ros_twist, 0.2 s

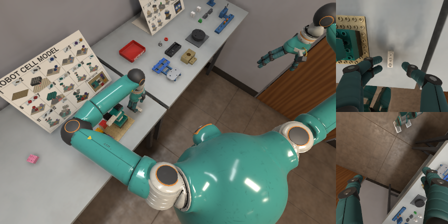R 333 -383 344, 1 0 -100, 40 92 0, 126, tips 0 -75 146, 12 74 147, -12 74 147. L 457 212 57, 0 0 -100, 62 -79 0, 42, tips 0 30 145, 12 -29 146, -12 -29 146. Base. Camera 26 295 875, 38 -24 -89, -32 -94 12

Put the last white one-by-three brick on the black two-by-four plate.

right_twist: {linear: {x: 0.000, y: 0.000, z: 0.000}, angular: {x: 0.00, y: 0.00, z: 0.00}}
right_gripper: {position: 0.126}
right_thumb: {thumb_x: 0.000, thumb_y: 0.000, thumb_z: 0.000}
right_index: {index_x: 0.000, index_y: 0.000, index_z: 0.000}
right_middle: {middle_x: 0.000, middle_y: 0.000, middle_z: 0.000}
left_twist: {linear: {x: 0.002, y: 0.019, z: -0.070}, angular: {x: -0.04, y: 0.05, z: 0.00}}
left_gripper: {position: 0.034}
left_thumb: {thumb_x: 0.000, thumb_y: 0.000, thumb_z: 0.000}
left_index: {index_x: 0.000, index_y: 0.000, index_z: 0.000}
left_middle: {middle_x: 0.000, middle_y: 0.000, middle_z: 0.000}
cmd_vel: {linear: {x: 0.000, y: 0.000}, angular: {z: 0.00}}
